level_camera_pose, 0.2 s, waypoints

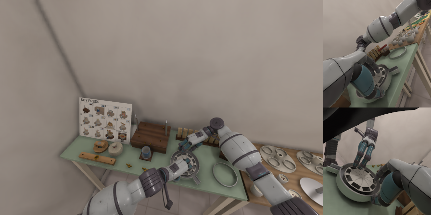R 161 688 419, -39 91 -10, -88 -40 -25, 49, tips 19 21 154, 33 90 155, 9 90 154. L 121 689 286, 31 92 25, -72 40 -57, 52, tips 22 -18 154, 34 -90 154, 9 -91 155. Base. Head 6 38. Camera 742, 0 62 78, 100 0 0
R540672355461591490412460475049t500500500i500500500m500500500 L530672322531592525428540443052t500500500i500500500m500500500 B500500500 E500500

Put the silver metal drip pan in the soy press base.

R540668354461591489412459476034t511515498 L531668322531591526428541444037t496482497m500499500
